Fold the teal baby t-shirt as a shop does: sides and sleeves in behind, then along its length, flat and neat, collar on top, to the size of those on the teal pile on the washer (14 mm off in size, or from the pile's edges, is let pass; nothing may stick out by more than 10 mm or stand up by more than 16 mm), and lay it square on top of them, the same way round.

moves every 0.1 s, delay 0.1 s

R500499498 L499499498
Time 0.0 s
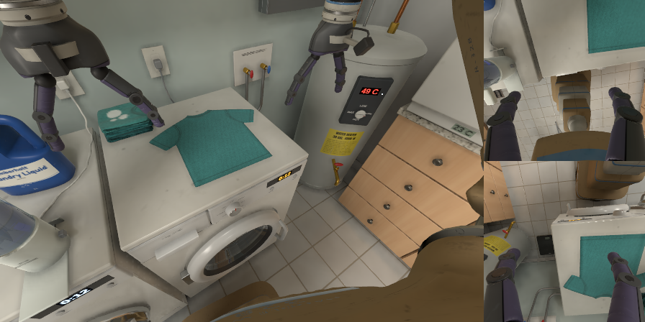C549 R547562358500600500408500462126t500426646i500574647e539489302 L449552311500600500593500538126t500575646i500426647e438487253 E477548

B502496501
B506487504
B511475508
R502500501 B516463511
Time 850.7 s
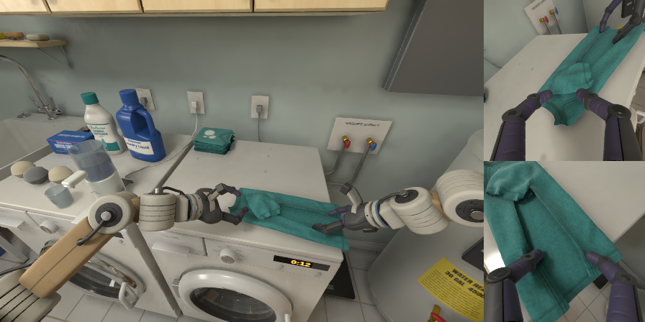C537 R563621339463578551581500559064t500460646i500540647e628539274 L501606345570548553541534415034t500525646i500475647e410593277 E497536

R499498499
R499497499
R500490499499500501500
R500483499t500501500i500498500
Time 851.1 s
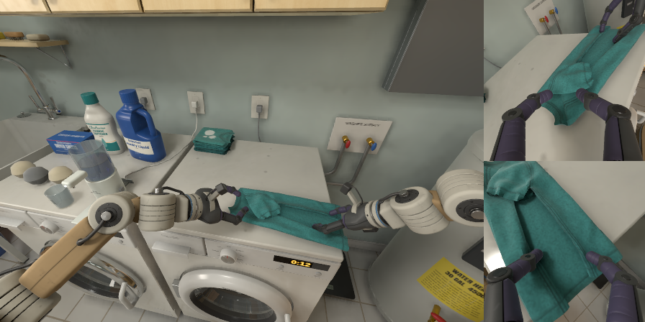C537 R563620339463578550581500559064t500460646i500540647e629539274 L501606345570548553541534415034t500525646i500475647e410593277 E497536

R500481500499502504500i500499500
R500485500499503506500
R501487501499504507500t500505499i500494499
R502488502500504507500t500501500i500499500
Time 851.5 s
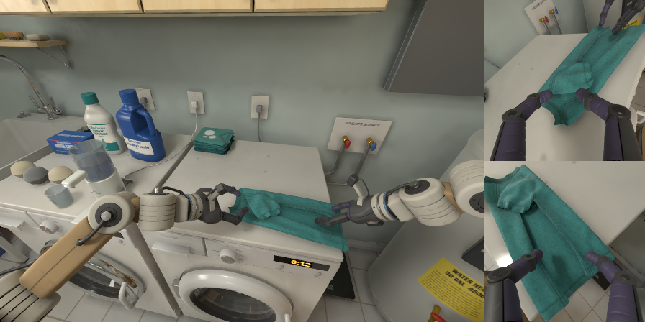C537 R564613340459576550583507556060t500462646i500538646e631537270 L501606345570548553541534415034t500525646i500475647e410593277 E497536

R503488503500504508500t500505499i500492499
R504490503499503508500t500501500i500499500
R504491504499503508500
R504492504499504507500
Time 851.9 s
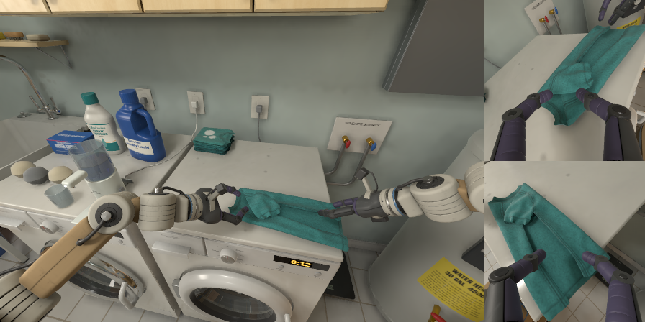C537 R565610341454572552584516552053t500465646i500534646e633538267 L501606345570548553541534415034t500525646i500475647e410593277 E497536

R505493505499504507500
R506494506499504507500i500499500
R507496507499504507500t500504500i500494500
R508497507500504507500t500500501i500500501
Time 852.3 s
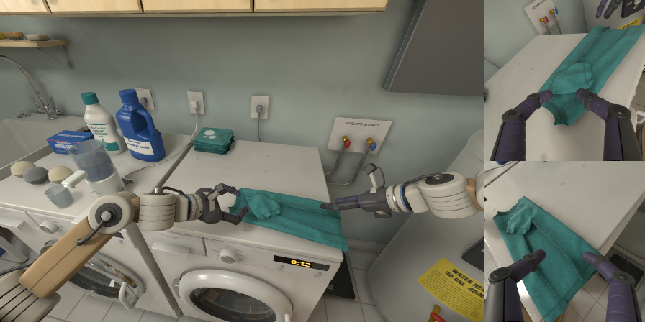C537 R568608344449568554585527546052t500465646i500534646e635540264 L501606345570548553541534415034t500525646i500475647e410593277 E497536

R505498504500502505500t500505499i500493499
Rt500499500i500502500
Rt500499500i500502500
hold
hold
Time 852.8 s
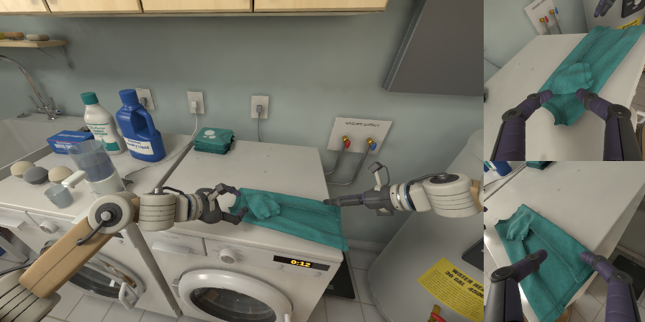C537 R570607346447565555584531544051t500466646i500533646e635541263 L501606345570548553541534415034t500525646i500475647e410593277 E497536

R497498499 B500499499
R495498501 B499498498
R493498502 B498497497
R490498503500499500500 B497496496
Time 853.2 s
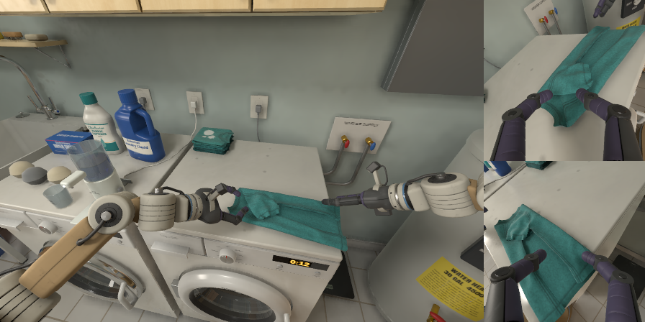C537 R568607346448565555584531544052t500465646i500534646e635541264 L501606345570548553541534415034t500525646i500475647e410593277 E497536

R488498505 B496494495
R486499506500499500500 B495492494
R484499507500498500500 B495491493
R481498508 B494490492
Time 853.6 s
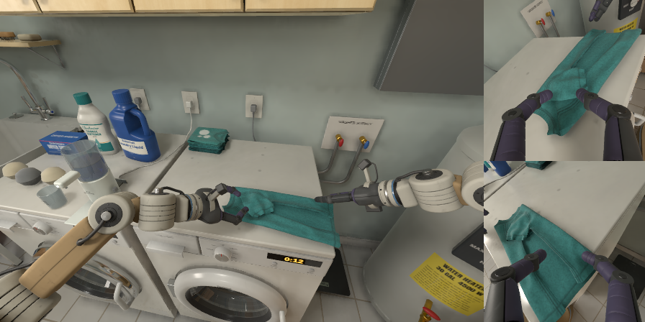C537 R563608349446565553583531546052t500465646i500534646e632540270 L501606345570548553541534415034t500525646i500475647e410593277 E497536

R479498509501498500500 B493489491
R477498509501498500500e483494521 B492488490
R477498510500498500500e483495521 B492487489
R475498511500498500500 B492486488
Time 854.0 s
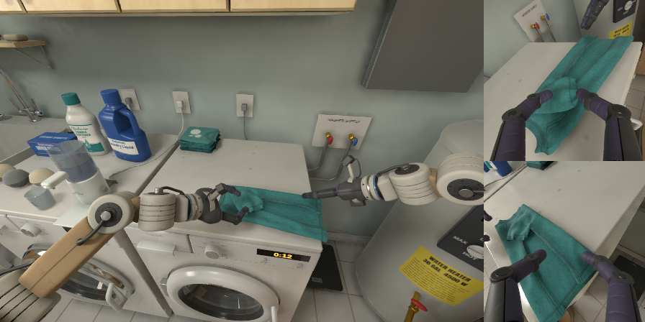C537 R554607354445565552582531549052t500465646i500534646e626538277 L501606345570548553541534415034t500525646i500475647e410593277 E497536

R474498511500498500500 B492486488
R473499510500498500500 B491486488
R472498510501497500500 B491486488
R472498510 B491486488
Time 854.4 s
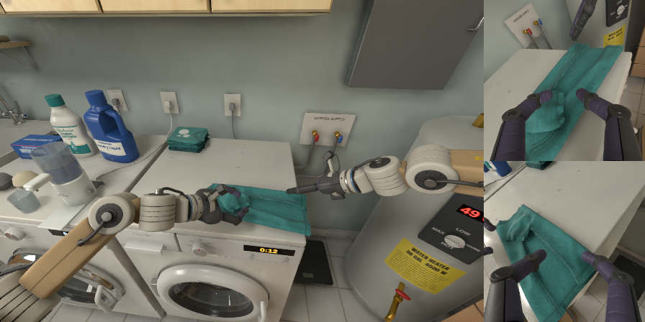C537 R544608358443565550580531551052t500465646i500534646e619539284 L501607345570548553541534415034t500525646i500475647e409594276 E497536

R472498511500498500500 B491485488
R472498510500498500500 B491485487
R474499509500497500500 B491486488
R475498508 B491486489
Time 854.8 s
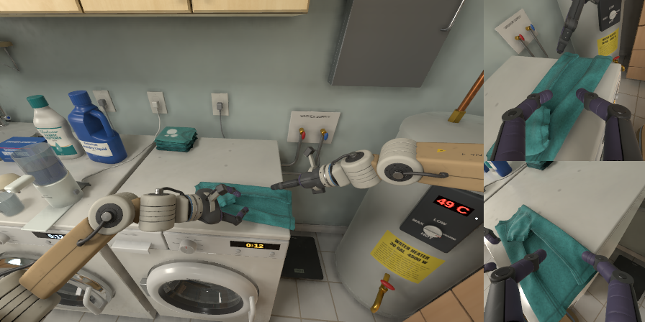C537 R532608364441565547578531554052t500465646i500534646e609540292 L501607345570548553541534415034t500525646i500475647e410594276 E497536

R475497508501498499500 B492487489
R476498507501498499500 B492488489
R478499507500498500500 B493489490
R479499506 B493489491
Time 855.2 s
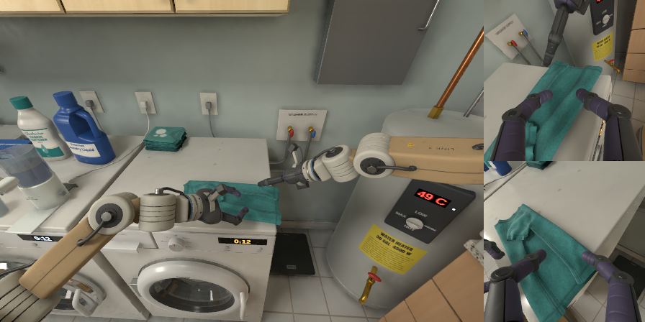C537 R522608367440566546576531557052t500465646i500534646e600540297 L501607345570548553541534415034t500525646i500475647e410594277 E497536

R483498505501499500500 B494490492
R484498504501499500500 B495492493
R487498503500499500500 B496494495
R488498502500499500500 B497494496
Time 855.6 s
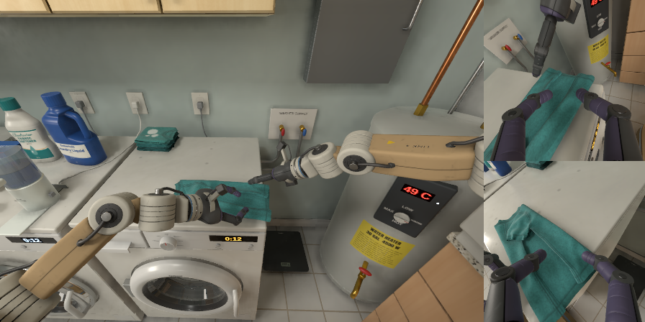C537 R516608370439565545575531558052t500465646i500534646e594541300 L501607345570548553541534415034t500525646i500475647e410594276 E497536

R491498501 B497495496
R496498500
R498498499
hold
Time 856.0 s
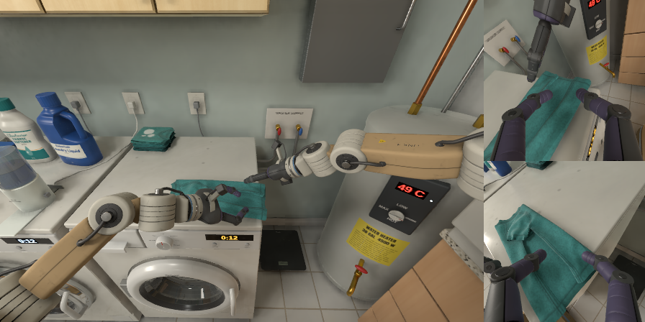C537 R513608370439565544575531559052t500465646i500534646e592541300 L501607345570548553541534415034t500525646i500475647e410594277 E497536

hold
R500499499
hold
hold
R498502499t500503500i500498500 L501501498499495501500t500498500i500502500
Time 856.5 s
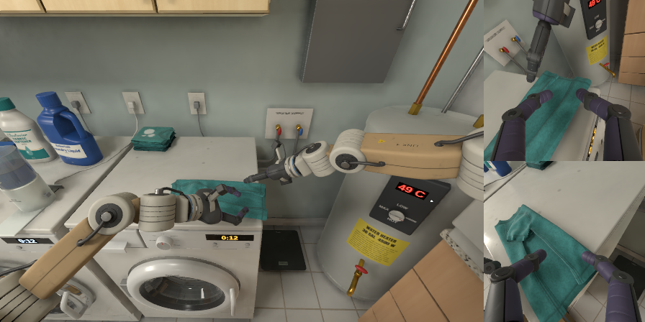C537 R513608371439565545575530559052t500465646i500534646e592541300 L501607345570548553541534415034t500525646i500475647e410594276 E497536

R497505499i500495500 L503503496498490502500t500495499i500507498
R497506499t500504500i500496500 L505505495498488502500t500497500i500504500
R497506499i500496500 L505505496498488502500t500494498i500509497
R497506499t500508499i500489498 L504505496498488502500t500500501i500499500
